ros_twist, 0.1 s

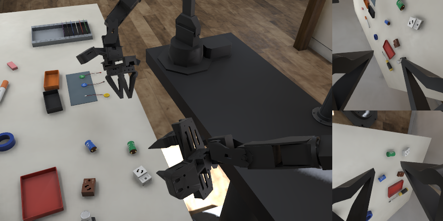R 383 -235 127, 7 58 -81, -25 80 55, 50. L 405 63 181, 55 -63 -54, -8 61 -79, 54. Camera 560 423 669, -32 -67 -66, -91 41 3

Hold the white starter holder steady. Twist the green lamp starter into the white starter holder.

right_twist: {linear: {x: 0.013, y: 0.037, z: -0.033}, angular: {x: -0.09, y: -0.30, z: 0.50}}
right_gripper: {position: 0.050}
left_twist: {linear: {x: 0.037, y: -0.026, z: -0.029}, angular: {x: 0.34, y: -0.48, z: -0.43}}
left_gripper: {position: 0.054}
